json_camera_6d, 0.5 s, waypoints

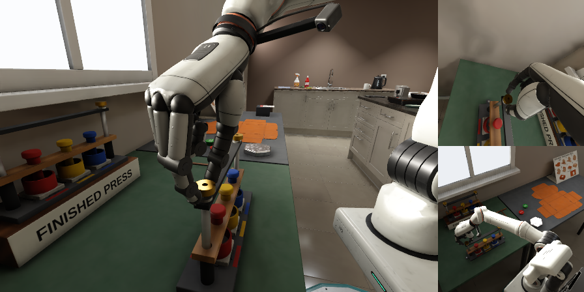R -21 48 295, -1 94 33, -70 23 -68, 14, tips 11 43 177, 31 93 178, 9 63 98, -14 59 88, -31 57 79. Base. Camera 337, 0 -95 -33
{"arm": {"position": [-0.021, 0.048, 0.295], "rotation": [0.715, 0.234, -0.659, -0.699, 0.229, -0.677], "gripper": 0.014, "thumb": [0.011, 0.043, 0.177], "index": [0.031, 0.093, 0.178], "middle": [0.009, 0.063, 0.098], "ring": [-0.014, 0.059, 0.088], "little": [-0.031, 0.057, 0.079]}, "base": [0.000, 0.000, 0.000]}

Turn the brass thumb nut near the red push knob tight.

{"arm": {"position": [-0.021, 0.048, 0.295], "rotation": [0.715, 0.234, -0.659, -0.700, 0.229, -0.677], "gripper": 0.000, "thumb": [0.009, 0.059, 0.176], "index": [0.035, 0.076, 0.176], "middle": [0.009, 0.063, 0.097], "ring": [-0.014, 0.059, 0.087], "little": [-0.031, 0.057, 0.079]}, "base": [0.000, 0.000, 0.000]}
